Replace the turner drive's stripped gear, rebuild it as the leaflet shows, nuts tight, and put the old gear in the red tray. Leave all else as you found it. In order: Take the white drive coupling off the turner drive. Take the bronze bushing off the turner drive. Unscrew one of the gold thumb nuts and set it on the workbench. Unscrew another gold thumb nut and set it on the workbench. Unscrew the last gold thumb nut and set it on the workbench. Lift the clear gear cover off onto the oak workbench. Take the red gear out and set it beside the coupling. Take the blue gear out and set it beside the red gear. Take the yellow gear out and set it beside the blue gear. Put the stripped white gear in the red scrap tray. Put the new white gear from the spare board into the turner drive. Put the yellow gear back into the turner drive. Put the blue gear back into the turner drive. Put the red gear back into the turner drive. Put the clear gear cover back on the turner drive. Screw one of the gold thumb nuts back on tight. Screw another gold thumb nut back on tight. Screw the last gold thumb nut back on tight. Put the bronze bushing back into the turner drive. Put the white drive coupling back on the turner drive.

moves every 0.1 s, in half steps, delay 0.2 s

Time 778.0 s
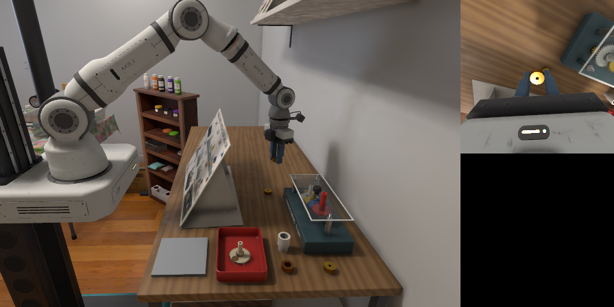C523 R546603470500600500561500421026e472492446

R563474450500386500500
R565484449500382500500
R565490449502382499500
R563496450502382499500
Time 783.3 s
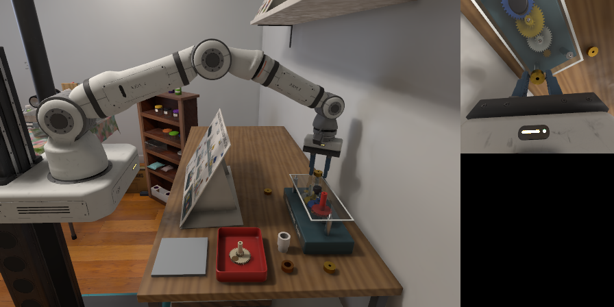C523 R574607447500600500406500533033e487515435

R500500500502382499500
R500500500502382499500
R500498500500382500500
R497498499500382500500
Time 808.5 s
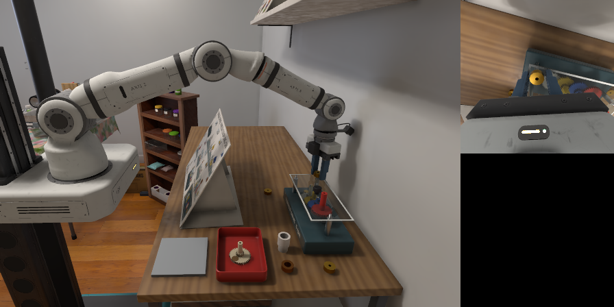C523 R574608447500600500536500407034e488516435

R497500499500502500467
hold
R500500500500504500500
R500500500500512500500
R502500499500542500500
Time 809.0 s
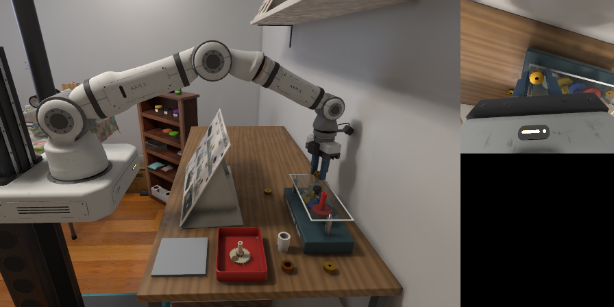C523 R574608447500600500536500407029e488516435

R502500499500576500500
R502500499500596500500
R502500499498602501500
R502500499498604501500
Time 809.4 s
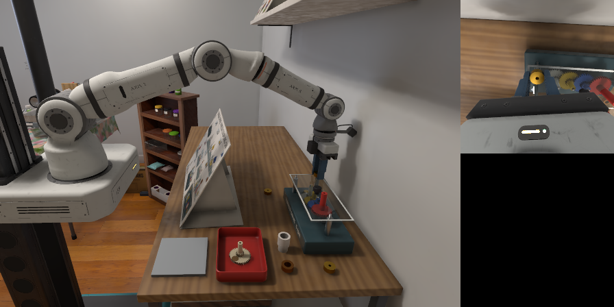C523 R574608447500600500508500400027e488516435

R502500499498604501500
R502500499497604499500
R501498497498606501500
R501498497498606501500
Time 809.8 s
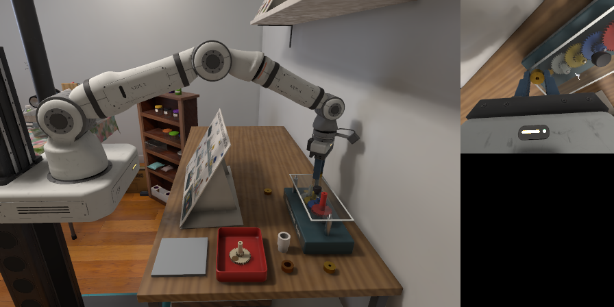C523 R574608447500600501439500421027e488516435

R501498497498604501500
R501498497498604501500
R501498497498598501500
R501498497498562501500
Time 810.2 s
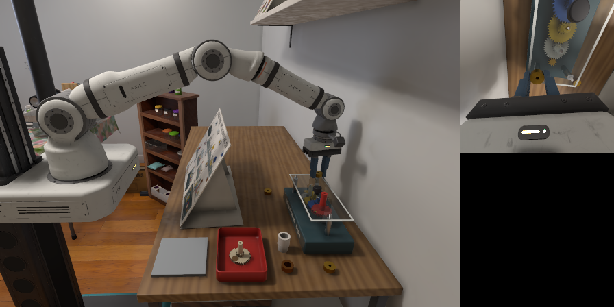C523 R574608447500600500400500493027e488515435

R501498497498524501500
hold
hold
R501498497500540500500
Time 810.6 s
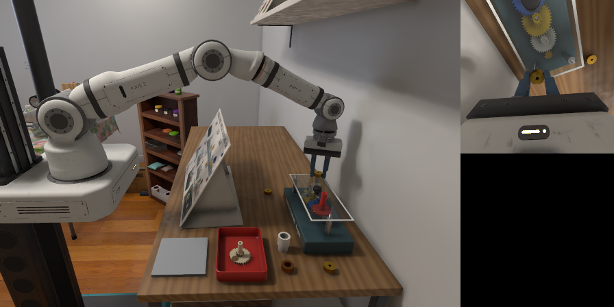C523 R574608447500600500405500530027e488516435

R501498497500572500500
R501498497500558500500
hold
hold
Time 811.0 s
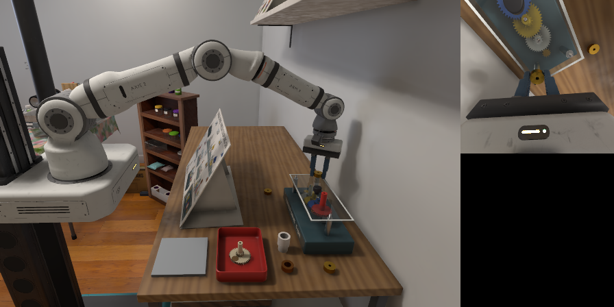C523 R574608447500600500415500552027e488516435

hold
R499498498500502500512
hold
hold
hold
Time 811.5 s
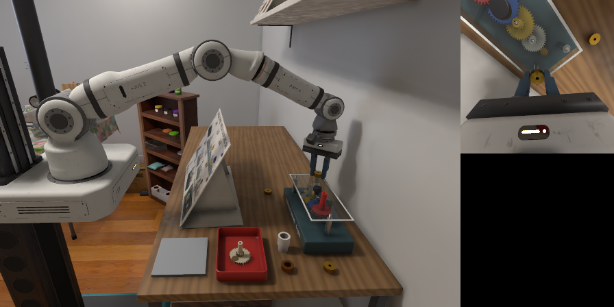C523 R574608447500600500420500560027e488515435

R500500500
hold
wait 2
R500480500
R497458502500496500500
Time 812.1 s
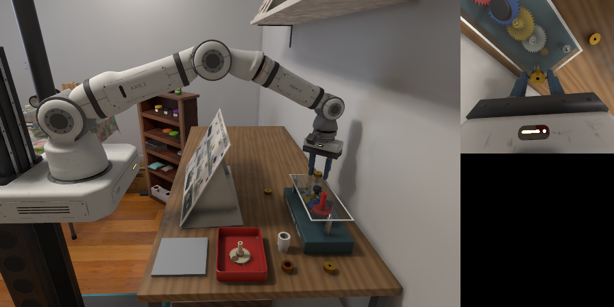C523 R574608447500600500421500561039e488515435

R485444506500476500500
R468446512500450500500
R451460519500418500500
R436478525500396500500
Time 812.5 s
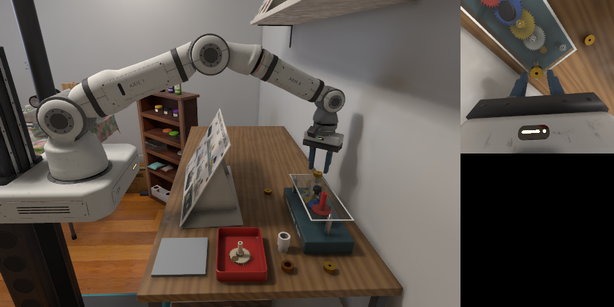C523 R572599448500600500414500551039e484507435

R428496527500384500500
R430504526500382500500
R430514526501382502500
R431524528501382502500
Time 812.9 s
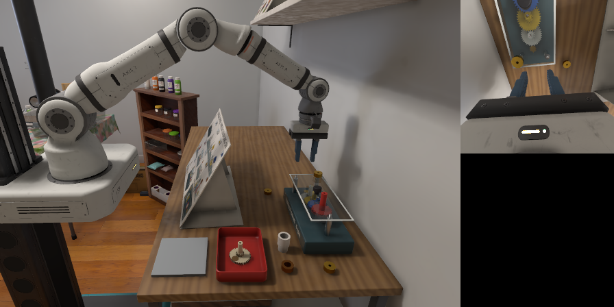C523 R559596453501600500402501478039e476494438

R430542526500382500500
R432558525500386500500
R443580521500402500500
R457594518500424500500
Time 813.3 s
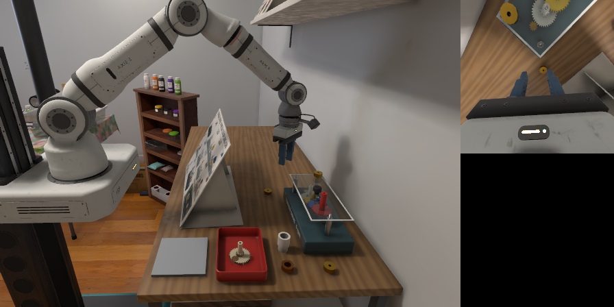C523 R545602459501600500452500412039e471488441

R471594510500452500500
R484580505500474500500
R494558501
R498536501
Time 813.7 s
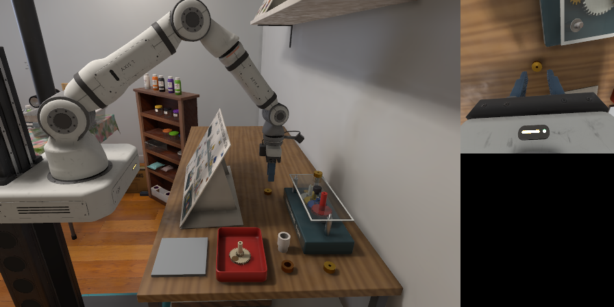C523 R537619462500600500497500400039e474493444

R498516501500500500500
hold
hold
hold
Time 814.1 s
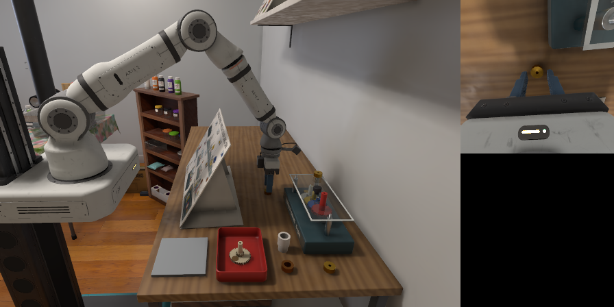C523 R536628462500600500501500400039e477499445

R502512499
R502524499
R500528500
R498520501
R498510501
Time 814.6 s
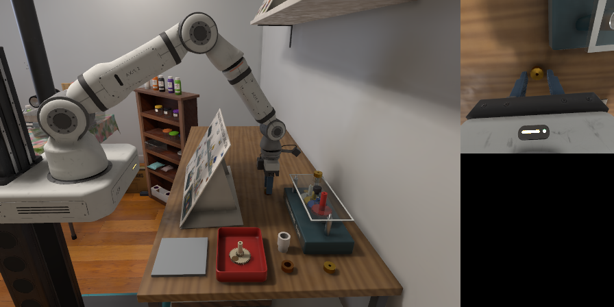C523 R536631462500600500501500400039e478500446

hold
hold
hold
R500500500500500500462
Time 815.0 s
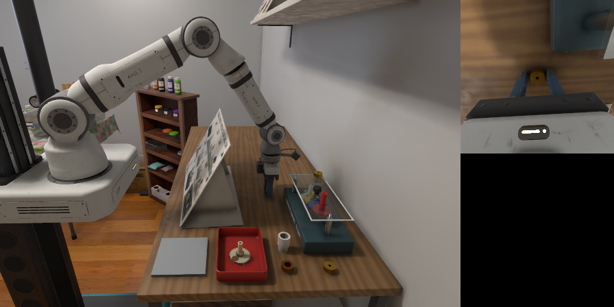C523 R536633463500600500501500400039e479502446

hold
hold
hold
hold
hold
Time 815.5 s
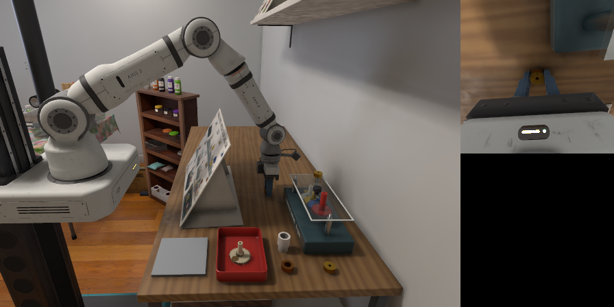C523 R536633463500600500501500400027e479502446

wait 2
R499480498
R499460498500496500500
R502438499500488500500
R505426497500478500500
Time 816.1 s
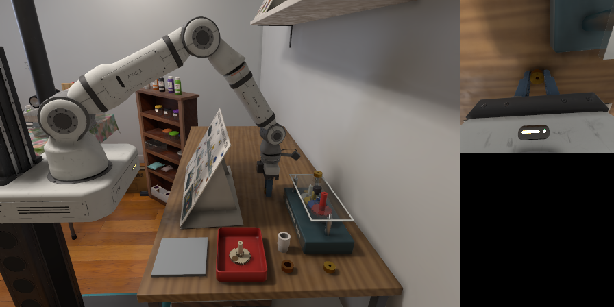C523 R536632462500600500501500400026e479501446

R510420494500462500500
R513420490501444502500
R517426486501422502500
R522434483500404500500
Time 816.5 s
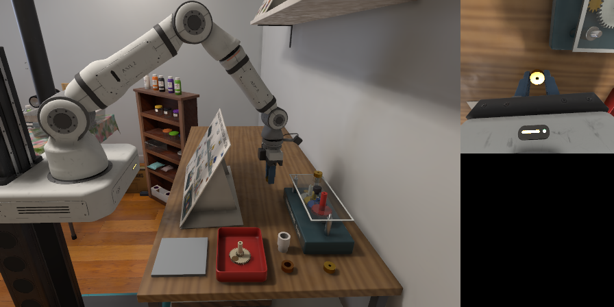C523 R537618462501600500518500402026e474493444

R526448481500394500500
R526458481500390500500
R526470481500388500500
R526478481502388499500
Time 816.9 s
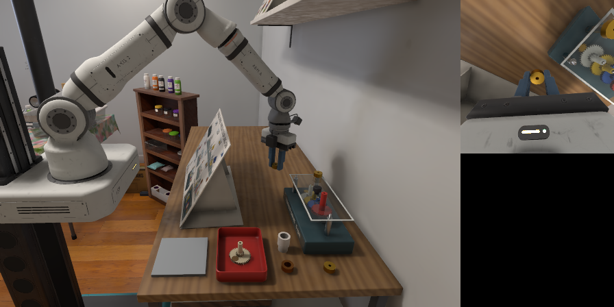C523 R542603458500600500580500440026e471487440

R526486481502388499500
R526490481502388499500
R526492481499388498500
R526496481501390497500
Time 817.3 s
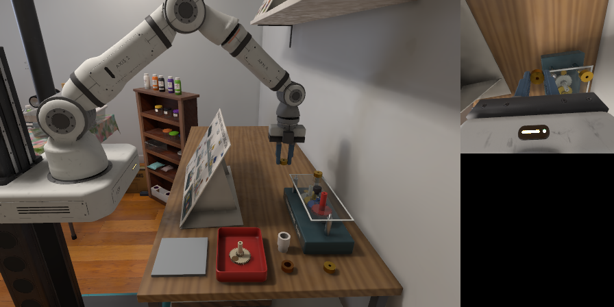C523 R548599454500600500599500517026e472488437

R526500481502390499500
R524504482500392500500
R521510484499404498500
R517516486502422499500
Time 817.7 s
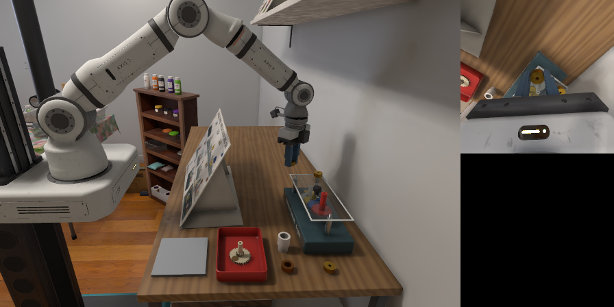C523 R553598449500600500556500583026e475492435

R511518491502452499500
R505518497500478500500
R500512500
R500504500500498500500
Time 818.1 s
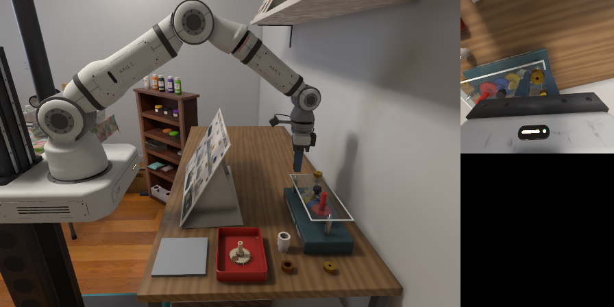C523 R556601447500600500514500599026e477494434

hold
hold
R498506501
R498514501
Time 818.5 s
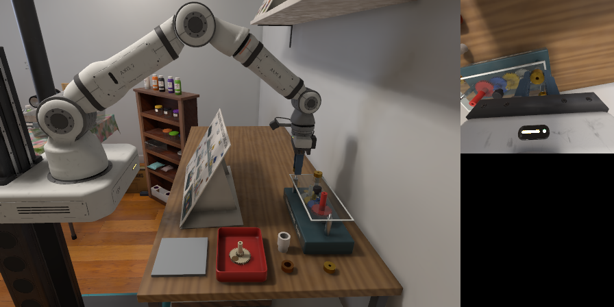C523 R556603447500600500511500599026e478495435

R497516499
R500510500
R500506500
R500506500
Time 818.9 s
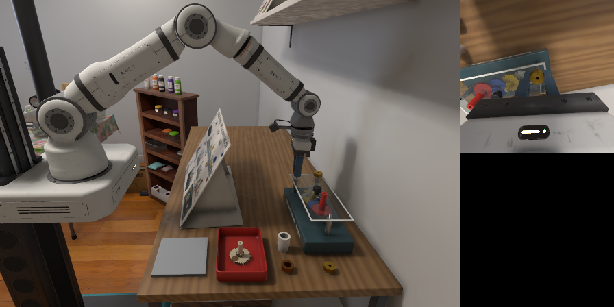C523 R556605447500600500511500599026e478496435

hold
hold
R499502498500548500500
R499502498500598500500
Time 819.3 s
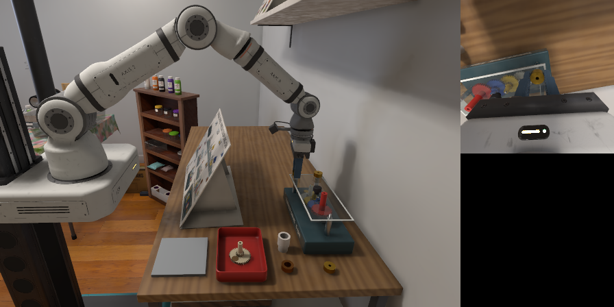C523 R556606447500600500511500599026e479497435

R499502498498620501500
R499502498498622501500
R499502498498624501500
R499502498498622501500
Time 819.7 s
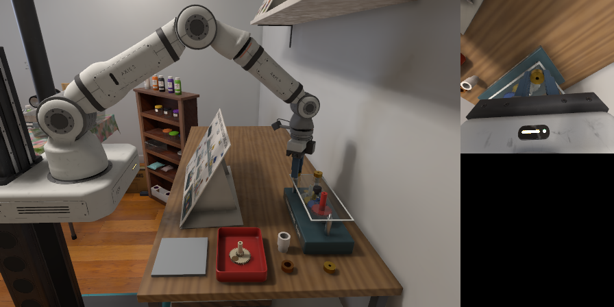C523 R556606447500600500570500572026e479497435

R499502498498622501500
R499502498499622503500
R499502498499622503500
R499500498499622503500
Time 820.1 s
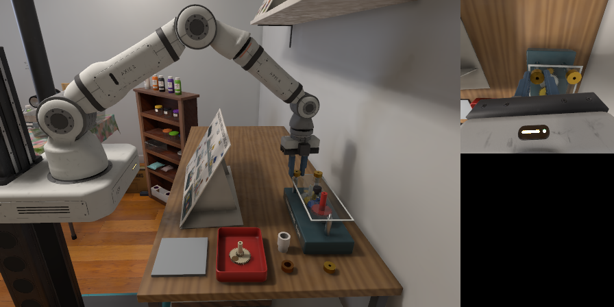C523 R556606447501600500600499502026e478497435

R499500498499622503500
R499500498499622503500
R499500498499624503500
R499500498501624502500
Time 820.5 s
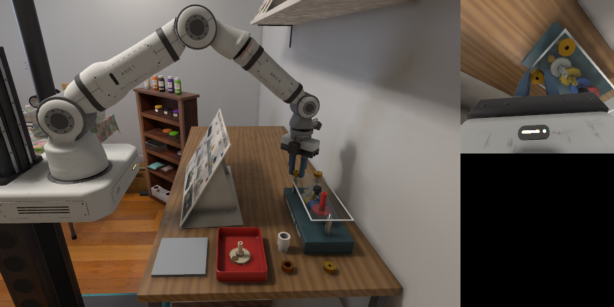C523 R556606447501600500556500417026e479497435

R499500498500622500500
R499500498500622500500
R499500498501622502500
R499500498501622502500
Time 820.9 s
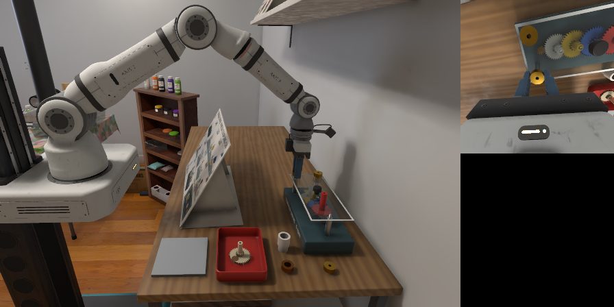C523 R556606447501600500482500402026e479497435

R499500498500622500500
R499500498498622501500
R499500498498622501500
R499500498500622500500
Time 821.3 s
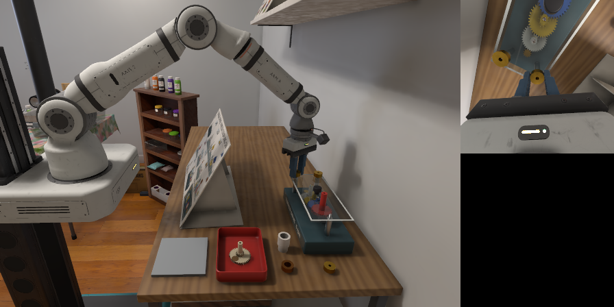C523 R556607447501600500413501452026e479497435

R499500498498622501500
R499500498499622503500
R499500498501622502500
R499500498500614500500
